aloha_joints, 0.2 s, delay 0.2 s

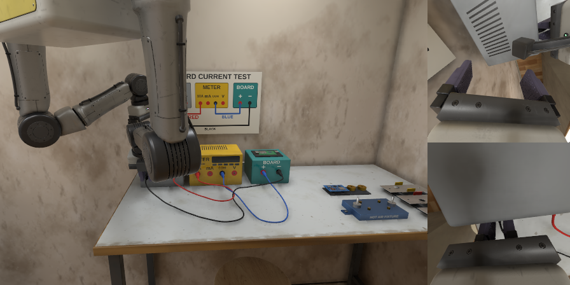R joints 3 1 -62 90 -4 -74 23, 274 108 61, 24 20 -95, 64 -77 0, 17. L joints -6 8 -16 125 1 -108 -66, 351 186 204, 18 4 -98, -98 -10 -18, 94. Torso joints 568. Base. Camera -263 -553 402, 79 55 -26, 57 -82 0
[-0.097, 0.148, -0.282, 2.181, 0.017, -1.885, -1.153, 1.00, 0.060, 0.017, -1.081, 1.570, -0.061, -1.289, 0.406, 0.18, 0.568, 0.000, 0.000, 0.000]

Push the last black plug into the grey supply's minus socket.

[-0.098, 0.147, -0.283, 2.181, 0.017, -1.884, -1.153, 1.00, 0.052, 0.028, -1.081, 1.612, -0.063, -1.319, 0.405, 0.23, 0.568, 0.000, 0.000, 0.000]
